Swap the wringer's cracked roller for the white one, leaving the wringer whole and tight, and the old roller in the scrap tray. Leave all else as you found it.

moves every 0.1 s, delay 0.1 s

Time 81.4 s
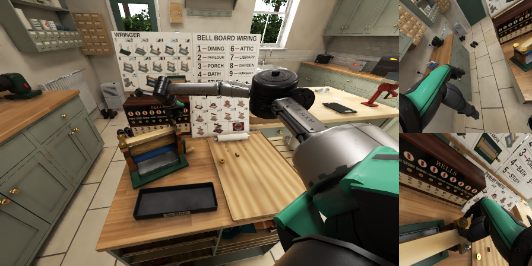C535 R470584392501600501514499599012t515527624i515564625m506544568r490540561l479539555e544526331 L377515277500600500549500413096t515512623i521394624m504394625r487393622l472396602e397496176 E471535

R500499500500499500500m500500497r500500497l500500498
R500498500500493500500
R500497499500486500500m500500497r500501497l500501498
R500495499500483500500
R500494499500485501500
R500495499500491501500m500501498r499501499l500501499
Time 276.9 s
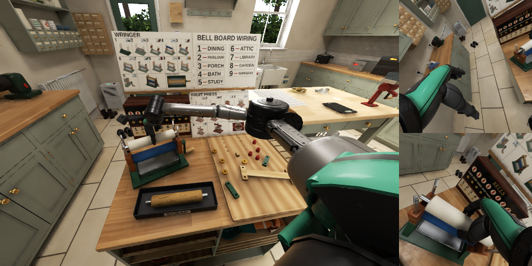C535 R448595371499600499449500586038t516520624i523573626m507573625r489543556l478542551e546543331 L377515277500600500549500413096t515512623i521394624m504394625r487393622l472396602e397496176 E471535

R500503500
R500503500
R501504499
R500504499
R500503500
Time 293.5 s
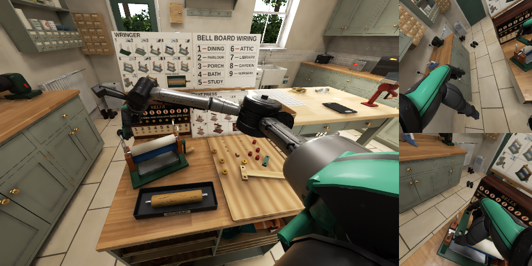C535 R429576360470594482449500586050t515504625i514594627m506545563r490543556l478542551e540541331 L377515277500600500549500413096t515512623i521394624m504394625r487393622l472396602e397496176 E471535

R493499496498500498500
R487499492496500497500
R486501491496500497500
R490503494497500498500
R495505497
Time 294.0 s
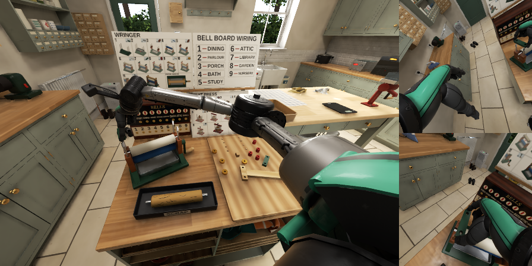C535 R424577357474594477449507586050t514504625i514594627m506545563r490543556l478542551e533540330 L377515277500600500549500413096t515512623i521394624m504394625r487393622l472396602e397496176 E471535

R499506499499500500500
R501504500
R501501500
hold
hold
hold
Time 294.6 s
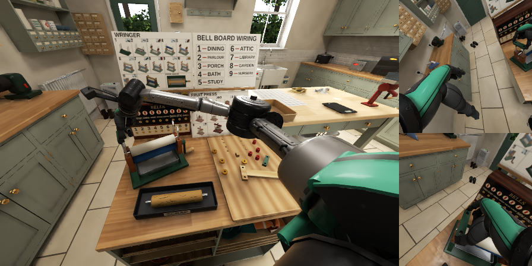C535 R423579356474594476449507585050t514504625i514594627m506545563r490543556l478542551e532541330 L377515277500600500549500413096t515512623i521394624m504394625r487393622l472396602e397496176 E471535

R501500500
R501501500
R500503500
R500504499
R500505499
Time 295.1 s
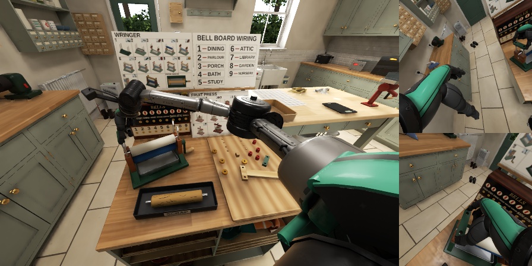C535 R423580356474594476449507585050t514504625i514594627m506545563r490543556l478542551e533541330 L377515277500600500549500413096t515512623i521394624m504394625r487393622l472396602e396496176 E471535

R500505500
R500505501
R500505501
R500505501
R500506501
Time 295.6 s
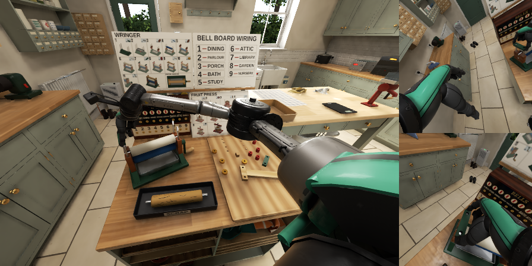C535 R423582356474594476448507585050t514504625i514593627m506545563r490543556l478542551e533543330 L377515277500600500549500413096t515512623i521394624m504394625r487393622l472396602e396496176 E471535

R499506501
R499506501
R500499500
R500497501
R500497501
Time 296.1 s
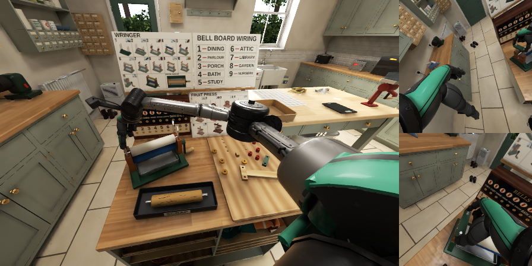C535 R423585356474594476449507585050t514504625i514593627m506545563r490543556l478542551e533544329 L377515277500600500549500413096t515512623i521394624m504394625r487393622l472396602e396496176 E471535

hold
hold
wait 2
R500499500
R500499499
R501499499500499500500
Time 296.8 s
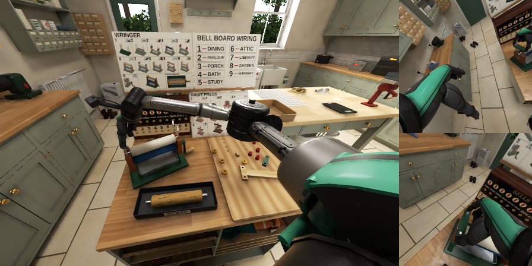C535 R423585356474594476449507586050t514504625i514593627m506545563r490543556l478542551e533544329 L377515277500600500549500413096t515512623i521394624m504394625r487393622l472396602e396496176 E471535

R501500500500498500500
R500500500500500500500
R499499499500502500500
R499499500500502500500
R500500501500500500500
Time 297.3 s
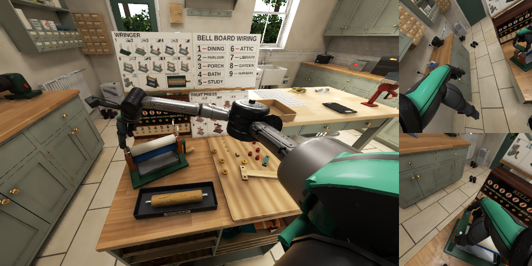C535 R423585356474594476449507586050t514504625i514593627m506545563r490543556l478542551e532544329 L377515277500600500549500413096t515512623i521394624m504394625r487393622l472396602e396496176 E471535

hold
R501500500
R501501499
R500503499
R500504500
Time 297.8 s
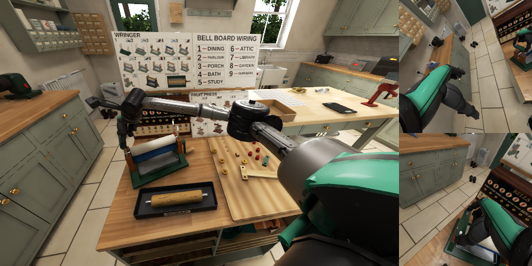C535 R423586356474594476449507586050t514504625i514593627m506545563r490543556l478542551e533544329 L377515277500600500549500413096t515512623i521394624m504394625r487393622l472396602e397496176 E471535

R500503500
hold
hold
hold
R501509499503500502500
R501519498505500503500
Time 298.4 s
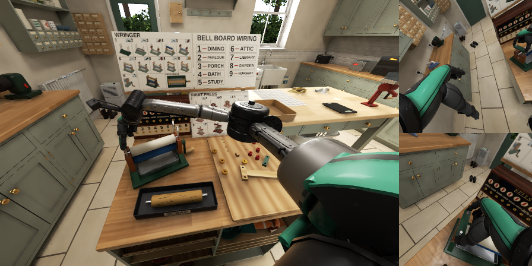C535 R423587356474594476449507586050t514504625i514593627m506545563r490543556l478542551e533544329 L377515277500600500549500413096t515512623i521394624m504394625r487393622l472396602e397496176 E471535

R501524498504500503500
R500521499503500502500
R501517500
R500511500
hold
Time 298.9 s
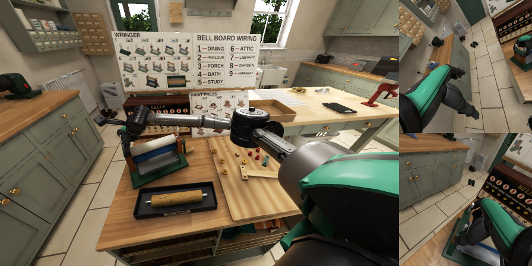C535 R423598356470594482448500586050t514504625i514593627m506545563r490543556l478542551e535550329 L377515277500600500549500413096t515512623i521394624m504394625r487393622l472396602e397496176 E471535

hold
hold
R500500500t500517500i501486502
Rt500506500i500495501
Rt500499500i500501500
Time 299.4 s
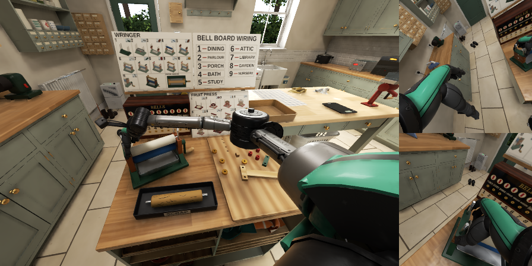C535 R423598356470594482449500586051t514504625i514595627m506545563r490543556l478542551e535550329 L377515277500600500549500413096t515512623i521394624m504394625r487393622l472396602e397496176 E471535

Rt500498500
Rt500498500i500501500
Rt500498500i500501500
Rt500493500i500505499m500500502r500499501l500499501
Rt500490499i501507498m500499506r500499502l500499504
Ri501509497m500498507r500498506l500499503
Rt501495499i502509497m500499507r500499504l501499506
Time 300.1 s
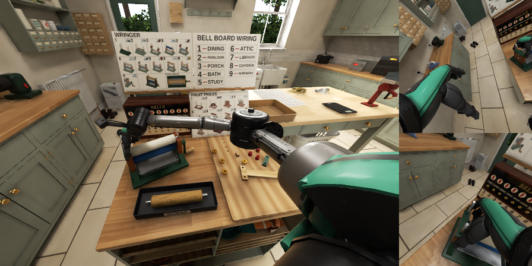C535 R423599356470594482449500586066t514493624i515602625m506544568r490542558l478540554e535550329 L377515277500600500549500413096t515512623i521394624m504394625r487393622l472396602e396496176 E471535

Ri501505498m500500506r500497504
Ri500502499r500498503l501499504
Rt500499500i499500500r500499503l500500502
Rm500500501r500500502
R500497500l500500501
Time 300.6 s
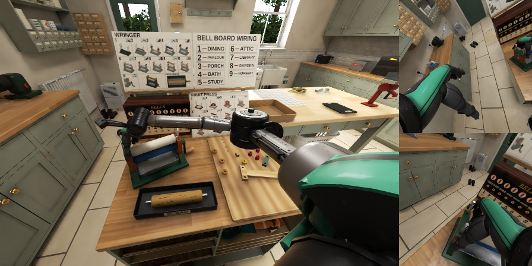C535 R423599356470594482449500586069t515490624i515603624m506544574r490539564l479539559e535550329 L377515277500600500549500413096t515512623i521394624m504394625r487393622l472396602e397496176 E471535

R500485500i500501500r500501502
R501470500i500499500
R501459499
R500456499
R501462500
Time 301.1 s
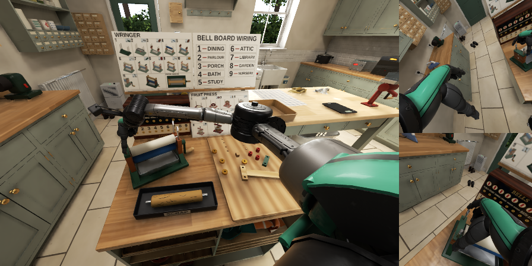C535 R423583356470594482449500586069t515489624i515604624m506544574r490540566l479539560e535544330 L377515277500600500549500413096t515512623i521394624m504394625r487393622l472396602e396496176 E471535

R505473502
R512485507500502500500
R519493511500504500500
R530499517500506500500
R539500522499507500500
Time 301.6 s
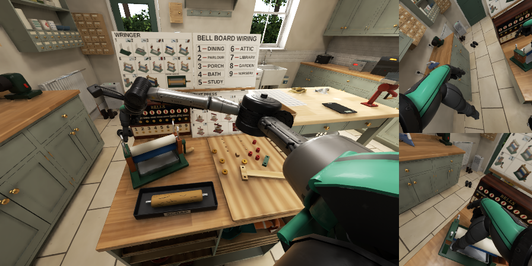C535 R431575360469594484453500588069t515489624i515604624m506544574r490540566l479539560e542540331 L377515277500600500549500413096t515512623i521394624m504394625r487393622l472396602e397496176 E471535

R545500525499509500500
R548500527500509500500
R549500527500509499500
R548500527500510499500
R548499527500510500500
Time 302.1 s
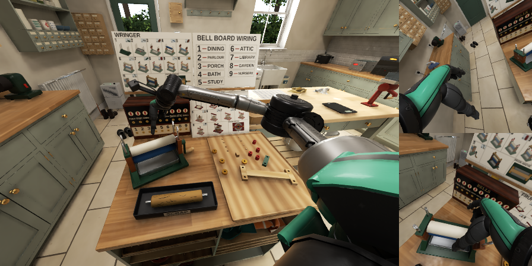C535 R453575373467594488467500594069t515489624i515604624m506544574r490540566l479539560e557540331 L377515277500600500549500413096t515512623i521394624m504394625r487393622l472396602e396496176 E471535

R549500528500509500500
R549501527499509499500
R549502525499510499500
R551505521500510500500
R552508515501509500500
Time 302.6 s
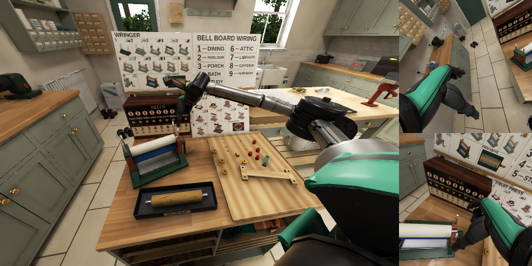C535 R482577388466594495486501599069t515489624i515604624m506544574r490540566l479539560e577540325 L377515277500600500549500413096t515512623i521394624m504394625r487393622l472396602e397496176 E471535

R552513508500510500500
R552517503500511500500
R552520498500510500500
R551521494500510499500
R550523492499510499500
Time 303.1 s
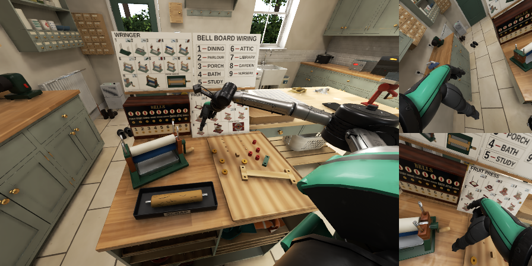C535 R510586389466594502505500600069t515489624i515604624m506544574r490540566l479539560e595540314 L377515277500600500549500413096t515512623i521394624m504394625r487393622l472396602e396496176 E471535

R549523492499509500500
R550523493500509500500
R550523493500510500500
R550523493500510500500
R550523493499509500500
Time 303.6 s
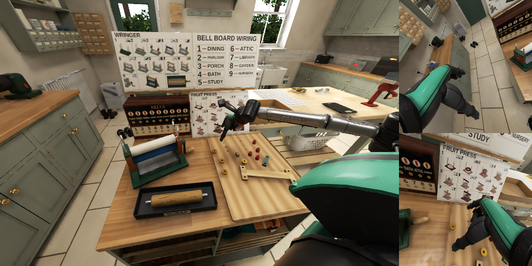C535 R533597386466594507521500598069t515489624i515604624m506544574r490540566l479539560e606538303 L377515277500600500549500413096t515512623i521394624m504394625r487393622l472396602e396496176 E471535

R550523492499509499500
R550523493500510499500
R550523493500510500500e511494480
R550523493500509500500
R550522493500509500500
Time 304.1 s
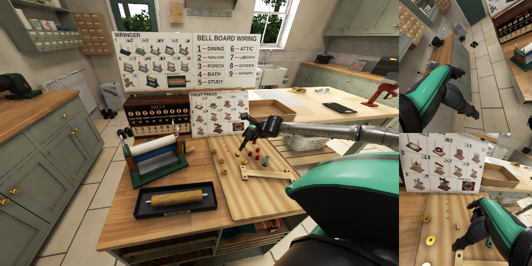C535 R560609382468594513537500593069t515489624i515604624m506544574r490540566l479539560e614533290 L377515277500600500549500413096t515512623i521394624m504394625r487393622l472396602e397496176 E471535

R550523492500510500500
R550523493500510500500
R549522493500509500500
R544520494500508500500
R536516495500507499500
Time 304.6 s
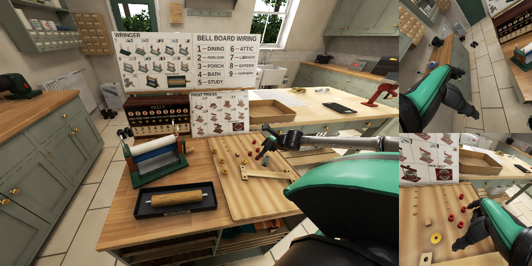C535 R589622379471594518553500585069t515489624i515604624m506544574r490540566l479539560e617530283 L377515277500600500549500413096t515512623i521394624m504394625r487393622l472396602e396496176 E471535

R525513496500505499500
R516510497500504500500
R508506499
hold
R500500500
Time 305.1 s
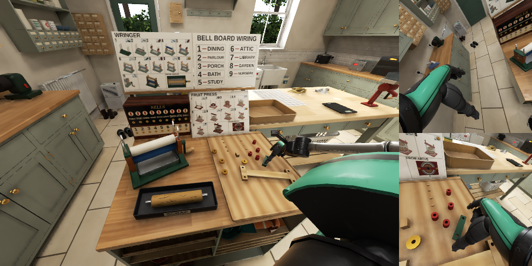C535 R597626377472594520558500582069t515489624i515604624m506544574r490540566l479539560e617530283 L377515277500600500549500413096t515512623i521394624m504394625r487393622l472396602e396496176 E471535

hold
hold
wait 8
R500513501500499500500
R500525502500498500500
R499527502
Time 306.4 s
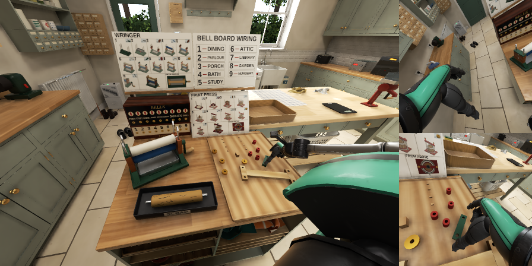C535 R596631378472594519557500582069t515489624i515604624m506544574r490540566l479539560e616533286 L377515277500600500549500413096t515512623i521394624m504394625r487393622l472396602e396496176 E471535

R500520501
R500511500
hold
hold
hold
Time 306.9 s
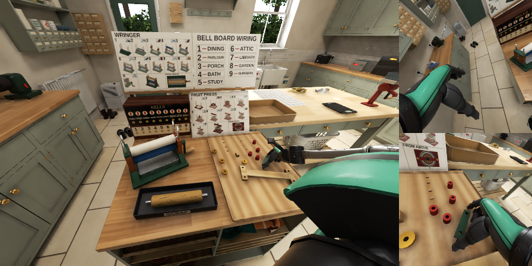C535 R596637378472594519556500583069t515489624i515604624m506544574r490540566l479539560e615535289 L377515277500600500549500413096t515512623i521394624m504394625r487393622l472396602e396496176 E471535

hold
Rt500504501i500497501
Rt500508501i500490502
hold
Rt500505500
Rt500504500i500496500
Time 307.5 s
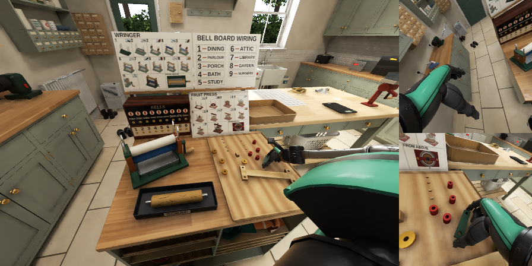C535 R596637378472594519556500583057t515497625i515594626m506544574r490540566l479539560e615535289 L377515277500600500549500413096t515512623i521394624m504394625r487393622l472396602e396496176 E471535

Rt500504500
Rt500504500i500502500
Rt500501500
Rt500506501i500494501l500500499
Rt500515501i501482501m500500497r500500497l500500497
Rt501524500i502474500l501500497
Rm500500497
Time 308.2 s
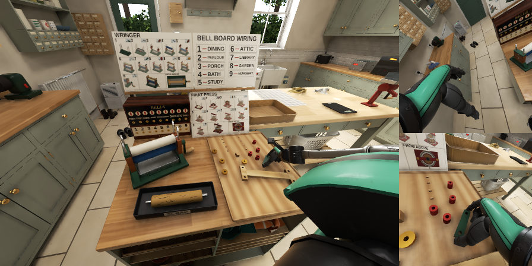C535 R596637378472594519556500583051t515502625i515592626m506544572r490540564l479539557e615535289 L377515277500600500549500413096t515512623i521394624m504394625r487393622l472396602e396496176 E471535

Rt501524499i501478499m500500497r500500497l501501498
Rm500500497l501500498
Rm500500497r500500497l500500498
Rm500500497r500500497l500500498
hold
Rm500500497r500501497l500501498
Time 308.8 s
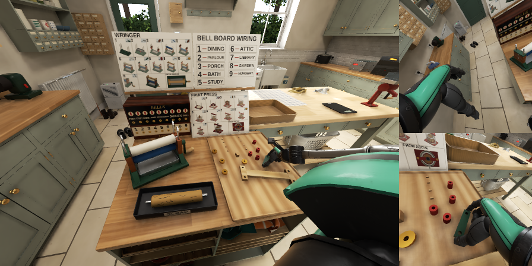C535 R596637378472594519556500583050t516502625i515591626m506544567r491540560l479540554e615535289 L377515277500600500549500413096t515512623i521394624m504394625r487393622l472396602e396496176 E471535

R499490500
R499476501500500499500e505494488
R494468501500499499500t501523499m500501498r499501499l500501498
R487468502500497500500
R477473503500494500500
